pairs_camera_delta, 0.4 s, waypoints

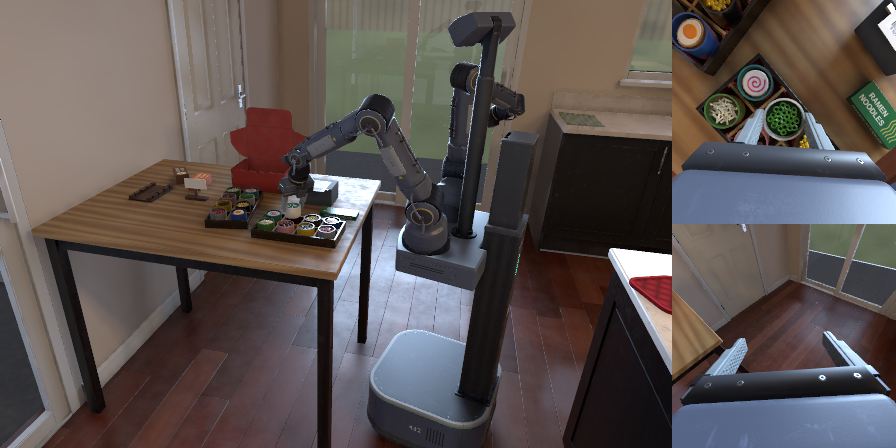R 585 -426 2050, -44 12 89, 87 -20 46, 110. L -151 -63 1701, -20 71 68, 86 -21 46, 57. Base. Camera 758, 2 -90 -43

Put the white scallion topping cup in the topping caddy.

R: position x=+0 y=+0 z=+0 | L: position x=+0 y=+32 z=+15 rotation rx=-0.1 ry=+0.2 rz=+0.3 grip=-4 | base forward=+0 left=+0 turn_left=+0.0
